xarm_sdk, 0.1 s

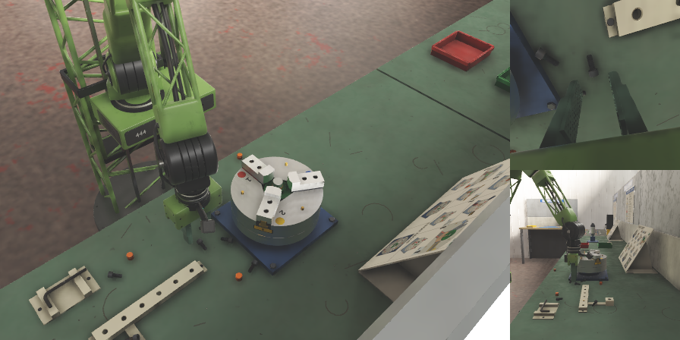R 691 -191 25, 0 0 -100, 2 -100 0, 36. Base. Camera 1210 -481 838, -53 46 -72, 64 77 2
arm.set_servo_cartesian([690.5, -191.2, 25.0, -180.0, 0.3, 1.0])
arm.set_gripper_position(291)
base.move(0.0, 0.0, 0.0)

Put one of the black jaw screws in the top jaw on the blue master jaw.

arm.set_servo_cartesian([690.9, -190.3, 18.0, -180.2, -0.1, 0.5])
arm.set_gripper_position(202)
